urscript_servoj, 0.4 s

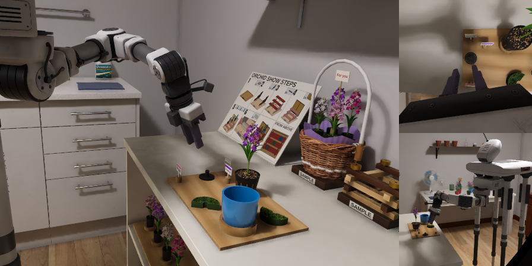R joints -30 102 88 136 103 86 -99, 590 -222 119, 40 -6 -92, -15 -99 0, 30. Torso joints 624. Base. Camera -28 -829 398, 69 66 -28, 70 -71 6
servoj([-0.5282, 1.7849, 1.5304, 2.3677, 1.8022, 1.4988, -1.7286])
rq_move(185)
set_torso([0.624])
set_base([0.000, 0.000, 0.0000])

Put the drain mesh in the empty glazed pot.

servoj([-0.5469, 1.7119, 1.6806, 2.3551, 2.0241, 1.3338, -1.5279])
